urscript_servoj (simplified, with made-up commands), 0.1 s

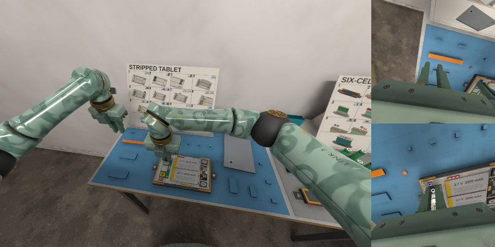R joints 88 0 -88 89 -141 113 60, 431 74 855, 0 0 -100, -16 -99 0, 11. L joints 73 45 -53 98 125 -139 -92, 529 275 910, 0 0 -100, -15 -99 0, 18. Torso joints 253. Base. Head 0 45. Camera 184 0 1290, 71 0 -71, 0 -100 0
right: servoj([1.5334, 0.0001, -1.5279, 1.5540, -2.4548, 1.9677, 1.0555])
right: rq_move(229)
left: servoj([1.2810, 0.7829, -0.9170, 1.7053, 2.1877, -2.4255, -1.6018])
left: rq_move(213)
set_torso([0.253])
set_base([0.000, 0.000, 0.0000])
set_head([-0.0017, 0.7845])

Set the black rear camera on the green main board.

right: servoj([1.5365, -0.0003, -1.5285, 1.5559, -2.4567, 1.9678, 1.0575])
right: rq_move(195)
set_base([0.000, 0.000, -0.0001])
set_head([-0.0038, 0.7850])
